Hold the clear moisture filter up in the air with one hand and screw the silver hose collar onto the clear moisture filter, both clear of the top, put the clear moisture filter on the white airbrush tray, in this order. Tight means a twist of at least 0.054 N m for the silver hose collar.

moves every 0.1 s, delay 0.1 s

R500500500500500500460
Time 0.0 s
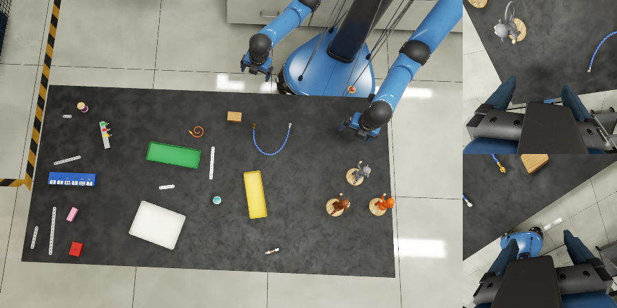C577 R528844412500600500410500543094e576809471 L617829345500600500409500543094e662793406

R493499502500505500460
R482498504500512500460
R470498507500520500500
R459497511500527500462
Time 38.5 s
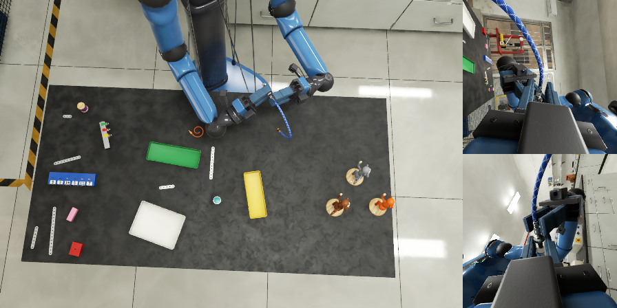C577 R537799377586485549519598496020e450801420 L538798367412486455507402518025e549801462

R500504498477505542500 L501503499523494458500
R499504498477506541500 L502502500523494459500
R498503498478506539500 L502501500521494460500
R498502497481505534500 L502501500518495465500
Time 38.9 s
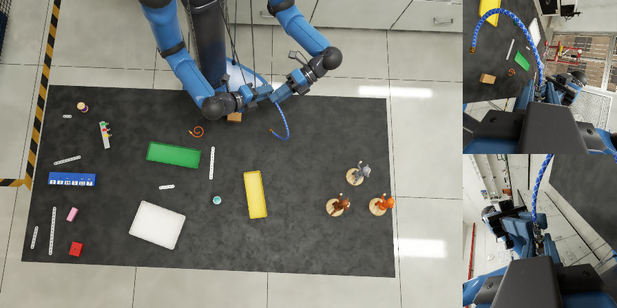C577 R537801376577554534457583465020e451801416 L538799366429554455447417483025e551801457

R498501497485504527500 L502501500515496473500
R499500498491502516500 L502500500509497485500
L501500500503499495500
hold
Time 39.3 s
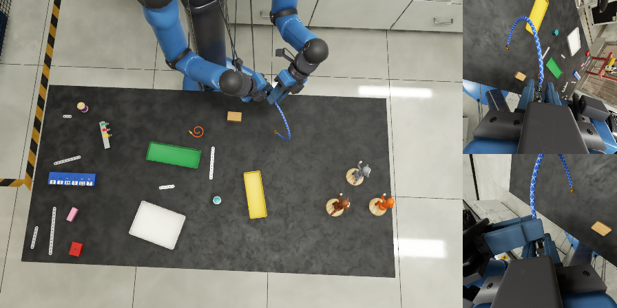C577 R536801375555581518431557455020e457801409 L539799366454581464425443467025e551800450

hold
hold
hold
hold
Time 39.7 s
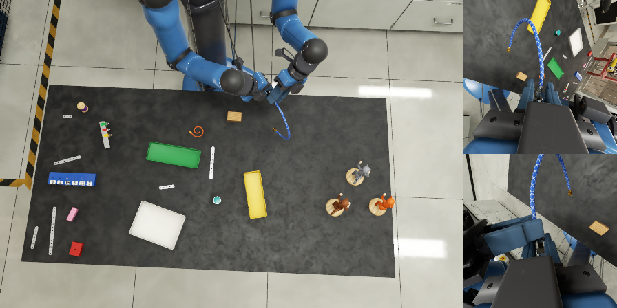C577 R536801376555581518431557455020e457801409 L539799366454581464425443467025e551800450

hold
hold
hold
hold
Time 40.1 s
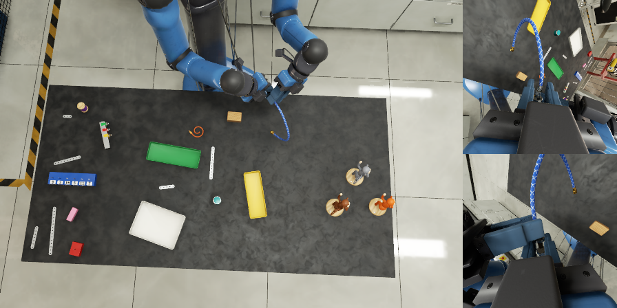C577 R536802375555581519431557455020e457801409 L539800366454581464425443467025e551800450

hold
hold
R500500500
hold
